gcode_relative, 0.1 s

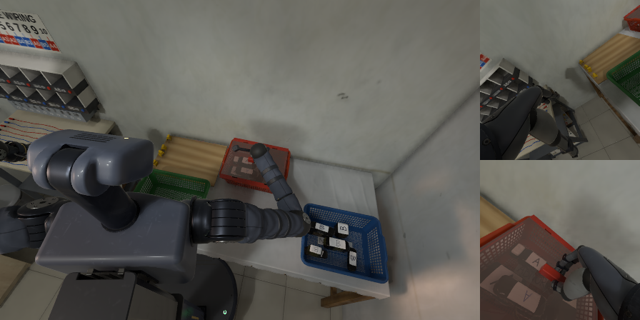R 528 -356 869, 0 -1 -100, 97 -22 0, 12, tips 16 33 124, 23 60 125, 7 59 125, -10 43 55, -22 42 50. L 361 411 1073, 0 0 -100, -98 20 0, 96, tips 15 12 123, 21 -106 124, 4 -106 125, -13 -107 122, -28 -104 102. Base. Camera -151 -250 1780, 60 -2 -80, -1 -100 2

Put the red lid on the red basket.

T1 G91 G1 X-4.9 Y1.2 Z0.0 A0.0 B0.0 C0.0 S0.0
